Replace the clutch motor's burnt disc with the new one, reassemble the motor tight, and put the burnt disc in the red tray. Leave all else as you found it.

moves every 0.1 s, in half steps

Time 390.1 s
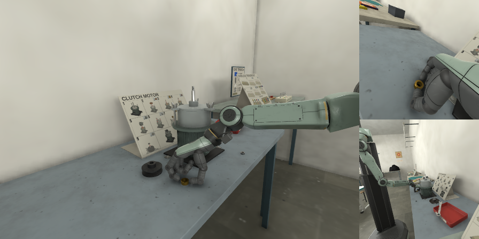C515 R501590373484596478404490527017t523531628i523581630m508553590r486548580e614518342

Rt499505500i500495500
hold
Rt500503501i501495500
Ri501495500
Rt500498500i500499499
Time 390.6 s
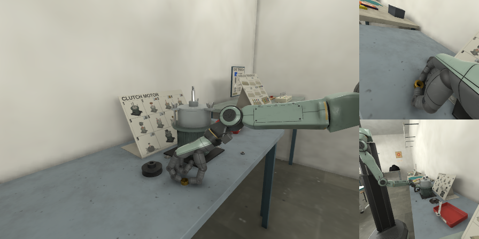C515 R501590373484596478404490527010t522536629i524576631m508553590r486548580e614518342

Rt500500499i500498498m500500497r500500498
Rt500503498i500496497m500499496r500500496
Ri501496498
Rt501504499i501495499m500500496r500500496
R500496500m500500496r500500497
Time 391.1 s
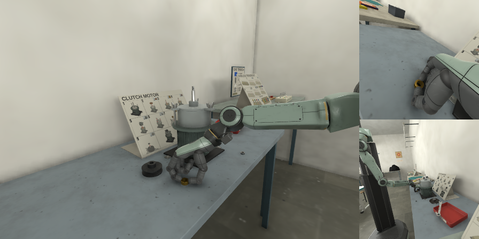C515 R501590373484596478404490527009t522536627i524575630m508552585r486549575e614518342

R500490500t500501500i500497500m500500496r500500497
R500482502m500500496r500501497
R500474500i500498499m500501497
R501458504m500501499r500501499
R504440515
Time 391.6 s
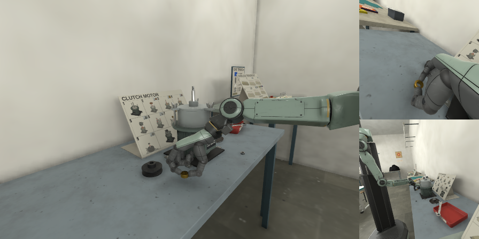C515 R501584374483596478404490527009t523536628i524575631m508553580r486550571e615519341

R505422525
R508406535498498500500t500502499i501496499
R509398541m500500499r500501499
R510396546t500503498i501495498m500500497r500501498
R510398550r500501497
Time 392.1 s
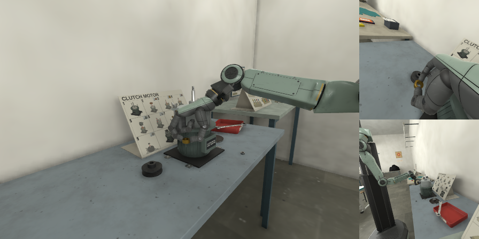C515 R504555385483596478404489527009t522536628i524575631m508553578r486551570e614518344

R509400554500498498500t500504498i500495497m500501498
R511400558m500501499
R512402560i501495498
R514406564m500500499r500501499
R513410568498498500500
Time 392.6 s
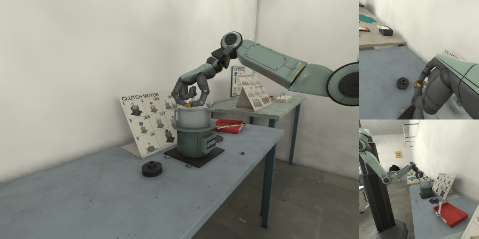C515 R507529401483596478404490526009t522536628i524575630m508554576r486552567e606513356

R515414574
R518422581
R517436583500498498500t500502499i500497499
R518456581t500501500i500498500m500500501r500499501
R515476569t500501499m500499503r500499503
